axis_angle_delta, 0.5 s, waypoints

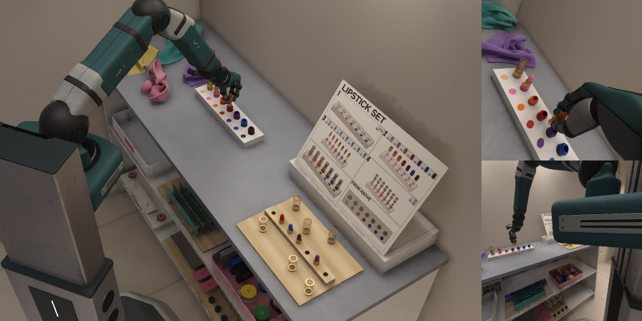R 678 -182 102, 2 -1 -100, 95 -30 2, 8, tips 15 36 124, 24 60 125, 7 58 125. Base. Camera -798 -753 1401, 66 24 -71, 35 -94 1

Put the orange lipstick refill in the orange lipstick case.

position: 5.2 4.8 -0.9; rotation: -0.07 -0.14 0.99 5.1; gripper: 0.0; thumb: 0.1 1.5 -0.6; index: -0.1 -0.8 -0.3; middle: -0.1 -0.7 -0.4
base: 0.0 0.0 0.0
